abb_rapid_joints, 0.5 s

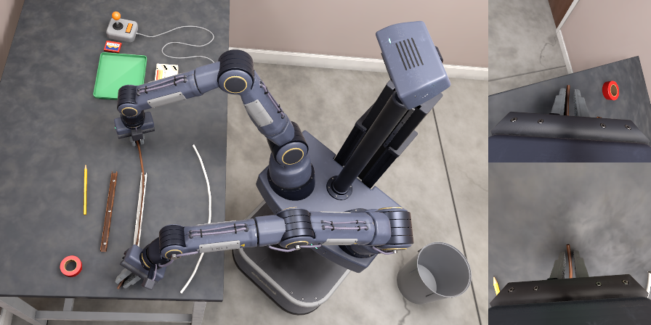R joints 34 20 -15 82 -9 64 -105, 357 -569 815, 0 0 -100, -87 49 0, 16. L joints -43 85 -14 21 -16 48 71, 684 -262 822, 61 -26 -75, 26 -83 49, 15. Torso joints 347. Camera 793 77 2144, -41 -23 -88, -66 74 12
T_ROB_R: MoveAbsJ [34.0,19.7,-14.9,81.9,-9.3,64.4,-104.9], vmax, fine, tool0;
T_ROB_R: g_MoveTo 15.8;
T_ROB_L: MoveAbsJ [-42.7,84.8,-14.2,21.0,-16.1,48.4,71.3], vmax, fine, tool0;
T_ROB_L: g_MoveTo 15.5;
Set_torso [346.9];

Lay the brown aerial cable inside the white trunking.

T_ROB_R: MoveAbsJ [33.2,17.8,-14.7,80.0,-9.8,68.2,-104.9], vmax, fine, tool0;
T_ROB_R: g_MoveTo 29.4;
T_ROB_L: MoveAbsJ [-44.4,80.1,-14.6,26.5,-16.2,48.1,71.9], vmax, fine, tool0;
T_ROB_L: g_MoveTo 29.2;
